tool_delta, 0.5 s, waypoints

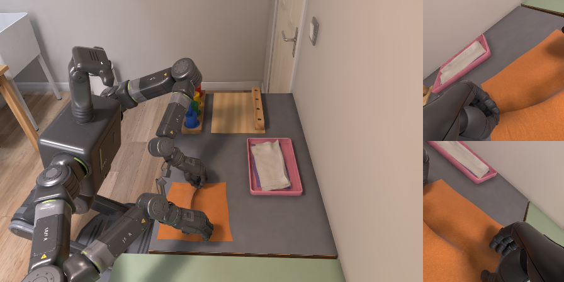R -84 866 526, 2 100 6, 100 -2 10, 40, tips 15 19 124, 21 75 125, 4 74 125, -13 75 122, -28 77 109. L -90 876 724, 1 100 -3, -100 1 -7, 0, tips 15 -48 121, 19 -58 125, 4 -55 124, -13 -52 122, -28 -54 109. Base. Camera 891, -2 67 74, 100 4 0

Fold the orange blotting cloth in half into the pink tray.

R499500510500499501499t500498501i500500500m500501500r500501500l500501500 L500500503t504479489i500517493m501507497r500501500l501501500 B500500500
